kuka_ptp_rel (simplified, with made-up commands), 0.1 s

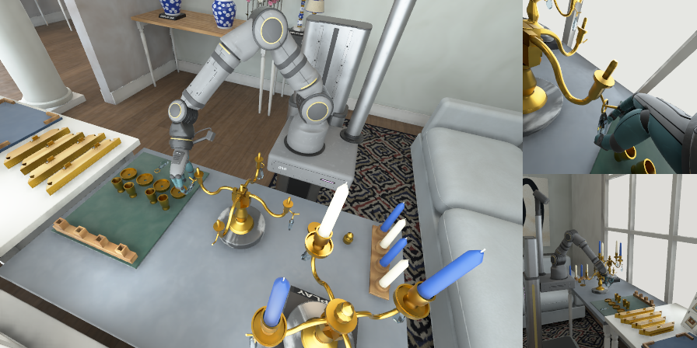R joints 68 32 14 106 50 41 -90, 391 -275 105, 1 24 -97, 100 -2 1, 13, tips 13 21 105, 13 56 105, 6 37 57. Torso joints 526. Base. Camera 791 60 656, -69 -20 -70, -34 94 7

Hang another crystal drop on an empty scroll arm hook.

GRIP(11.8)
SET_thumb({thumb_x -0.3, thumb_y -2.1, thumb_z 0.5})
SET_index({index_x 0.0, index_y 2.5, index_z 0.5})
